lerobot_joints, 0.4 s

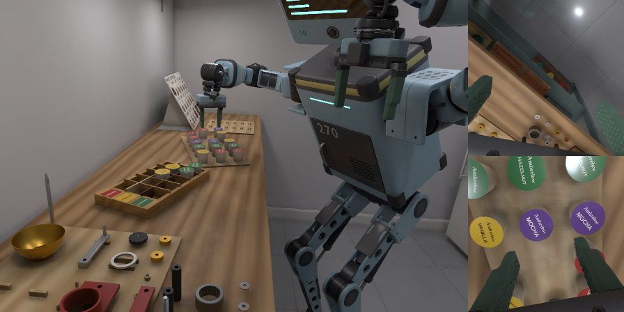R joints 108 93 -70 124 -86 95 -53, 365 -457 117, 0 -1 -100, 99 -11 0, 59. L joints 18 127 42 114 132 -94 44, 385 311 327, 0 0 -100, 0 100 0, 110. Torso joints 340. Base. Camera 887 750 421, -44 -84 -31, -89 45 5
{"right_j1.pos": 107.6, "right_j2.pos": 93.4, "right_j3.pos": -69.9, "right_j4.pos": 123.7, "right_j5.pos": -86.3, "right_j6.pos": 94.6, "right_j7.pos": -53.3, "right_grip.pos": 54, "left_j1.pos": 17.6, "left_j2.pos": 126.8, "left_j3.pos": 41.6, "left_j4.pos": 114.2, "left_j5.pos": 132.0, "left_j6.pos": -93.7, "left_j7.pos": 43.9, "left_grip.pos": 100, "t1.pos": 339.6, "forward.pos": 0.0, "left.pos": 0.0, "turn_left.pos": 0.0}

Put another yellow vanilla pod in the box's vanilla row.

{"right_j1.pos": 110.4, "right_j2.pos": 109.5, "right_j3.pos": -75.2, "right_j4.pos": 123.7, "right_j5.pos": -85.2, "right_j6.pos": 92.1, "right_j7.pos": -69.1, "right_grip.pos": 54, "left_j1.pos": 17.5, "left_j2.pos": 126.9, "left_j3.pos": 41.6, "left_j4.pos": 114.2, "left_j5.pos": 131.9, "left_j6.pos": -93.7, "left_j7.pos": 43.9, "left_grip.pos": 100, "t1.pos": 340.1, "forward.pos": 0.1, "left.pos": 0.1, "turn_left.pos": 0.0}
